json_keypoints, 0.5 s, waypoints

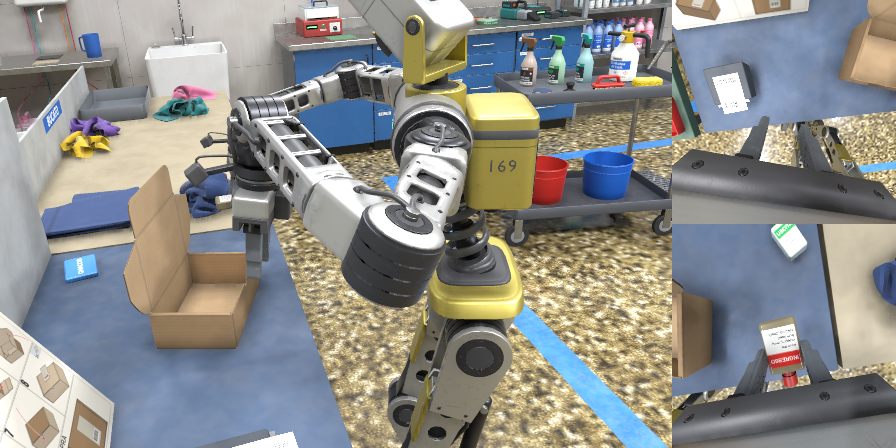R 523 -324 136, 24 9 -97, 36 -93 0, 45. L 301 298 297, 12 0 -99, 1 -100 0, 41. Base. Camera 89 1034 703, 12 -90 -42, -99 -11 -5
{"right": {"points": [495.1, -334.5, 252.2, 511.5, -293.5, 135.9, 535.2, -354.4, 136.2]}, "left": {"points": [286.2, 298.1, 416.5, 301.1, 267.8, 297.4, 300.7, 328.7, 297.4]}, "base": [0.0, 0.0, 0.000]}

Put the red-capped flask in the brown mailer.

{"right": {"points": [468.3, -195.0, 261.4, 489.0, -157.7, 145.2, 503.9, -217.1, 144.9]}, "left": {"points": [286.4, 298.2, 416.4, 301.3, 267.9, 297.2, 301.0, 328.9, 297.3]}}
